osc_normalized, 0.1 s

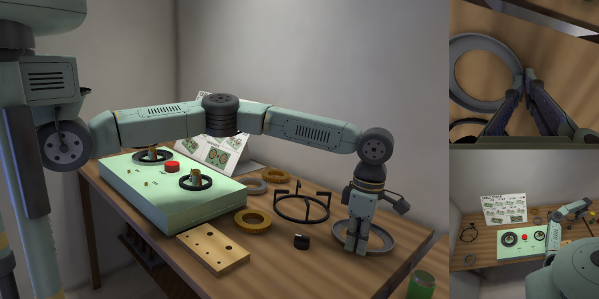R 620 -529 21, 0 0 -100, -100 -5 0, 2. Base. Camera -51 -640 445, 76 57 -31, 61 -79 3

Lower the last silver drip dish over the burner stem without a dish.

[-0.002, 0.003, 0.051, 0.000, 0.000, 0.014, 1.00, 0.000, 0.000, 0.000]
